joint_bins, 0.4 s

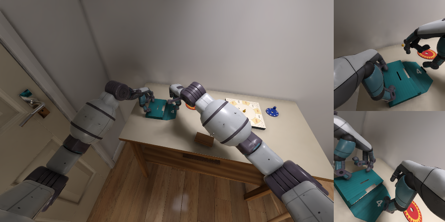R joints 65 20 -55 97 23 -60 36, 774 96 59, 17 17 -97, 89 41 22, 38, tips 22 18 143, 22 98 145, 8 55 93. L joints 41 32 -15 102 45 -67 28, 742 223 33, -1 -43 -90, -100 -1 1, 38, tips 22 -18 143, 22 -99 144, 8 -54 93. Torso joints 480. Base. Head 11 49. Camera 191 15 640, 65 13 -75, 20 -98 0

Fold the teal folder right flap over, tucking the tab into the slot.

131 140 118 123 131 175 93 80 128 128 128 128 128 128 128 128 128 128 128 128 128 128 128 128 87 128 128 128 128 128 128 128 128 128 128 128 128 128 128 128
